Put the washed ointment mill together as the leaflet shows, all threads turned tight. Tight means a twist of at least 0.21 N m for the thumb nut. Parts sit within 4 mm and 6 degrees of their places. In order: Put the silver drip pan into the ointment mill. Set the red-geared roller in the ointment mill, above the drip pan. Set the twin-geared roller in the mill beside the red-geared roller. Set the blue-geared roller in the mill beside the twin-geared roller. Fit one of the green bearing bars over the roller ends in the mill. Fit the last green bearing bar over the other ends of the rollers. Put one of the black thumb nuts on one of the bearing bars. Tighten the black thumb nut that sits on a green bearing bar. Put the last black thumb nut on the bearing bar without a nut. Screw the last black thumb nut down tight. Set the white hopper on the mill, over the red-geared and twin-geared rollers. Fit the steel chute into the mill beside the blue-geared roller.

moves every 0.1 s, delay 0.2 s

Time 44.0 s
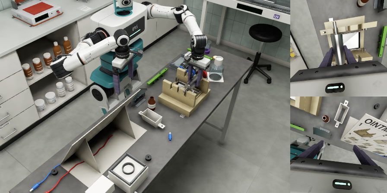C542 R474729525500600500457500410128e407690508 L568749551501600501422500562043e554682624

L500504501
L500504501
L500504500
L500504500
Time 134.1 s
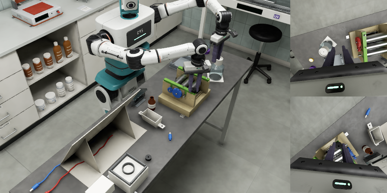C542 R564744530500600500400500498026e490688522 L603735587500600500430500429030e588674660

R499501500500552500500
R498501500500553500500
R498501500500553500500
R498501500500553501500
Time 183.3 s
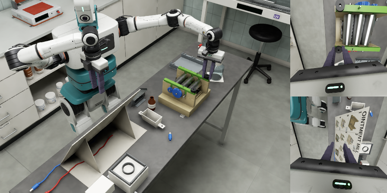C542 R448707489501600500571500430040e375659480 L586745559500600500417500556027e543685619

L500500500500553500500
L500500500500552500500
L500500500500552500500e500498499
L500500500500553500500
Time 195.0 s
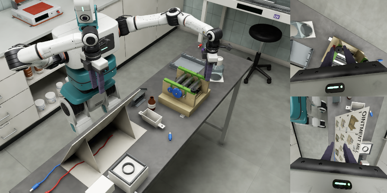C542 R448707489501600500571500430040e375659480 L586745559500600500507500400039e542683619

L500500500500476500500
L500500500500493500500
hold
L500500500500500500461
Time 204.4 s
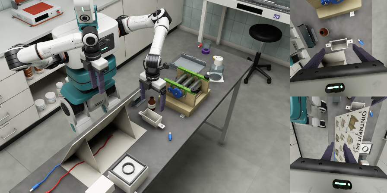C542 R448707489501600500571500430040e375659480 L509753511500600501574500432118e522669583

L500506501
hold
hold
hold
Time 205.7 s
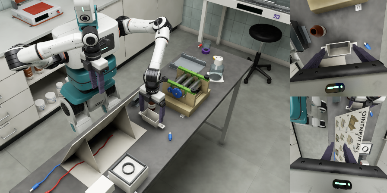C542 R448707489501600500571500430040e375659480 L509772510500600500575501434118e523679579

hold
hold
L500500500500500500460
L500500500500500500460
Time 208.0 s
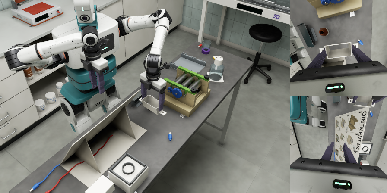C542 R448707489501600500571500430040e375659480 L510748511500600500573500432099e522668584

L535480529500527500500
L534487529501530500500
L534491528501531500500
L533495527500532500500
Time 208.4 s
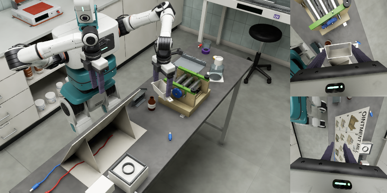C542 R448707489501600500571500430040e375659480 L524734522500600500547500412099e528665597

L533496527500533500500e511505525
L533496527500533499500
L533496527500532499500
L535497528500532500500
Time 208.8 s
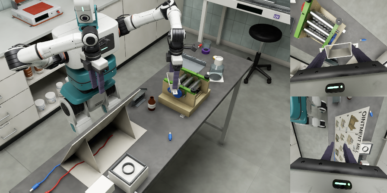C542 R448707489501600500571500430040e375659480 L538731534499600500501500400099e534668609

L536498529500530500500
L534502528500525500500
L530505525501520499500
L520509517501512499500
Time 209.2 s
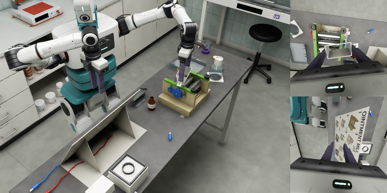C542 R448707489501600500571500430040e375659480 L554729546499600500455500411099e538672619

L510513508500505500500
L503513502500502500500
L501510500
L500505500
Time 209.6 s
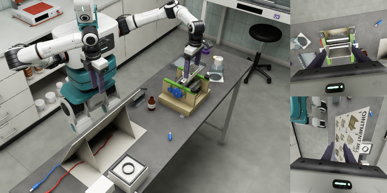C542 R448707489501600500571500430040e375659480 L563733554500600500438500421099e540675625

hold
hold
L500501500
L500503500
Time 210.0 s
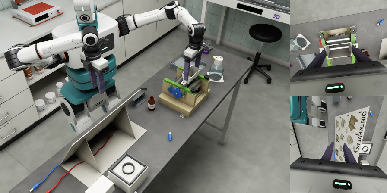C542 R448707489501600500571500430040e375659480 L563736554500600500438500422099e541676625

L500504500
L499505500
L499505500500499500500
L500505500
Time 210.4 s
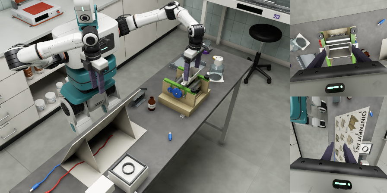C542 R448707489501600500571500430040e375659480 L563737554500600500438500422099e541677625

L500505500
L500505500
L500505500
L500506500e499499502
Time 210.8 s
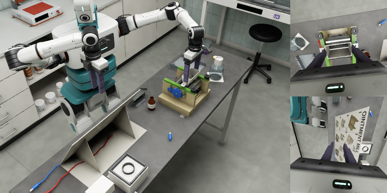C542 R448707489501600500571500430040e375659480 L563740554500600500438500421099e541678625

L500506500
L500504500
L500504500
L500504500
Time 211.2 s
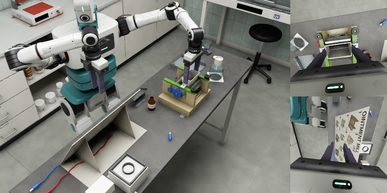C542 R448707489501600500571500430040e375659480 L563742554500600500438500421099e541678626

L500503500
L500504500
hold
hold
L500500500
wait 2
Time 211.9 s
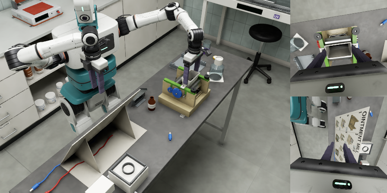C542 R448707489501600500571500430040e375659480 L563743554500600500438500421099e541678626

hold
L500500500500500500511
hold
hold
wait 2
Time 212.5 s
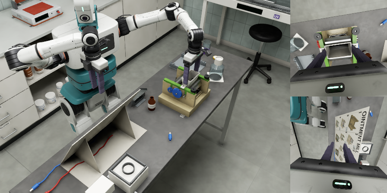C542 R448707489501600500571500430040e375659480 L563743554500600500438500421099e541678626

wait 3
L500495500
L499488500500500500518
L493478500
L483472500
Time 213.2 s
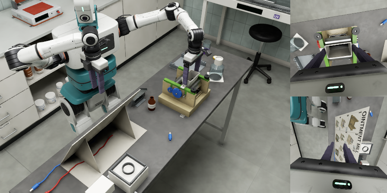C542 R448707489501600500571500430040e375659480 L563742554500600500438500421110e541678626

L467479501499500499500
L452491501
L445503501
L442512501499501500500e498495506
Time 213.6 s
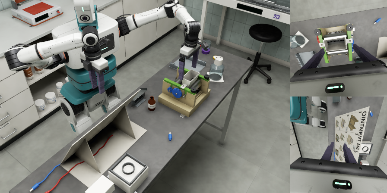C542 R448707489501600500571500430040e375659480 L555732554501600500438500421128e540674628

L441517501499501499500
L441519501
L442520500499500500500
L442521500499500500500
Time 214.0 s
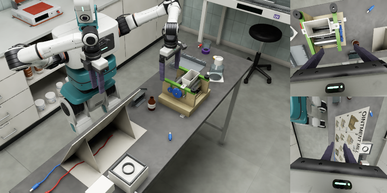C542 R448707489501600500571500430040e375659480 L531736555503600498438501422128e539672631

L442520500499500500500
L442520500499501500500e493490472
L447521500e491490468
L455521501
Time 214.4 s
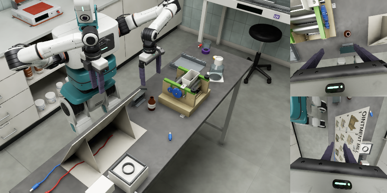C542 R448707489501600500571500430040e375659480 L506745555505600497438501422128e538670623

L469519500499500501500
L482517500
L492514500
L498511500
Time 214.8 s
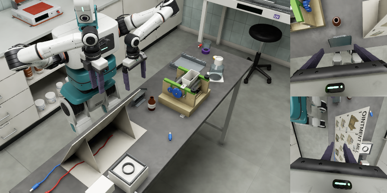C542 R448707489501600500571500430040e375659480 L487753556505600496437500422128e534666610

L500506500
L500503500
hold
hold
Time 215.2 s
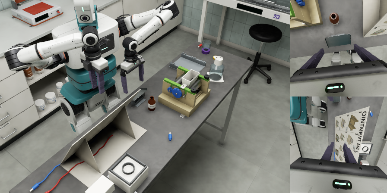C542 R448707489501600500571500430040e375659480 L485758556505600496437500422128e534668608

hold
L500507499
L501515498
L501523498501499500500
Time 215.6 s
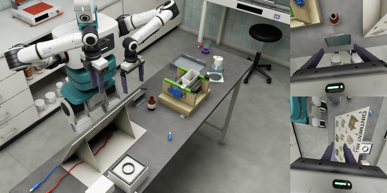C542 R448707489501600500571500430040e375659480 L485759556505600496437499422128e534668607

L500527499
L500522499
L501514499
L501510500
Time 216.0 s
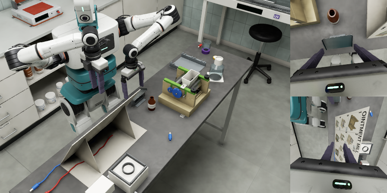C542 R448707489501600500571500430040e375659480 L485769555505600497438500422128e535673603

L500509499e499502496
L500509499e499501496
L501508499
L500505500
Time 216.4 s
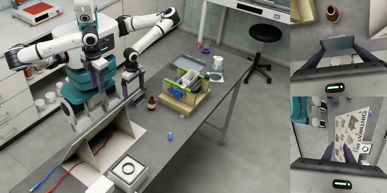C542 R448707489501600500571500430040e375659480 L485773555505600497438500422128e535675601

hold
hold
L500500500500500500460
L500500500500500500460
L500500500500500500460
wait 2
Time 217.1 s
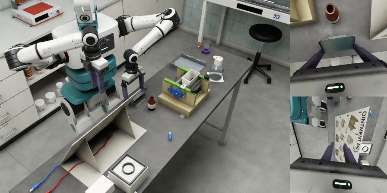C542 R448707489501600500571500430040e375659480 L485775555505600497438500422128e535676600

L500500500500500500490
L500500500500500500490
L500500500500500500490
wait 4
L500492500
L501482500
L500468500
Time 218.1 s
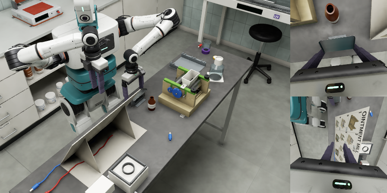C542 R448707489501600500571500430040e375659480 L485775555505600497438500422122e535676600

L501457501
L503449502
L508448506
L521459515e504490541
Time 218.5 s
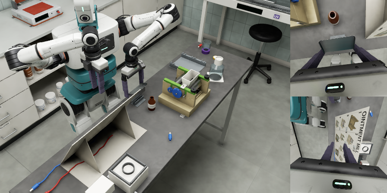C542 R448707489501600500571500430040e375659480 L485762555505600496438500422122e534670605

L535472525501500501500e508502553
L544487532502500502500e511516559
L549498535502500502500e509525559
L551505536502500501500e504528557
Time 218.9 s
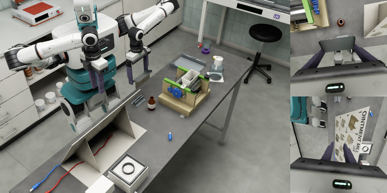C542 R448707489501600500571500430040e375659480 L494744561504600497438500422122e536666623

L550509535502500501500
L544515531
L536519526
L523520516501500499500
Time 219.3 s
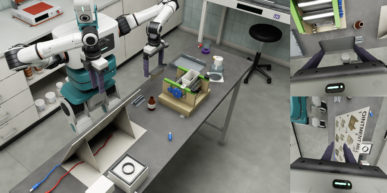C542 R448707489501600500571500430040e375659480 L515745576500600498438499422122e539679649

L511518507
L504514501
L501510500
L500506500
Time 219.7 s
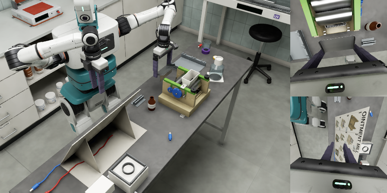C542 R448707489501600500571500430040e375659480 L526753584500600499438499422122e537687658

hold
hold
hold
L500501499
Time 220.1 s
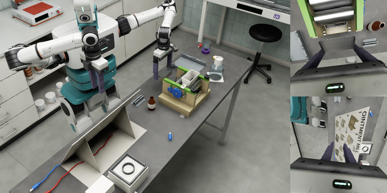C542 R448707489501600500571500430040e375659480 L526756584500600500438500422122e538688658

L501502498
L503502497
L503502496
L503502496
L504501496
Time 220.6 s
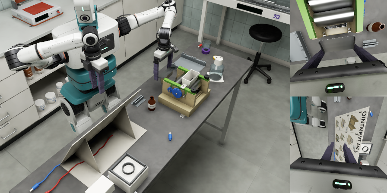C542 R448707489501600500571500430040e375659480 L527757583500600499438500422122e538688657

L505500497500499500500
L504499497
L504499496
L504500496
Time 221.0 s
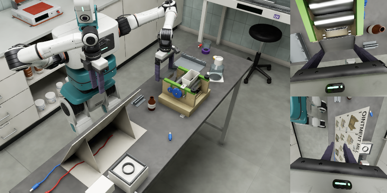C542 R448707489501600500571500430040e375659480 L529757581500600500438500421122e539688656

L504500497
L505500497
L505499496
L504499496
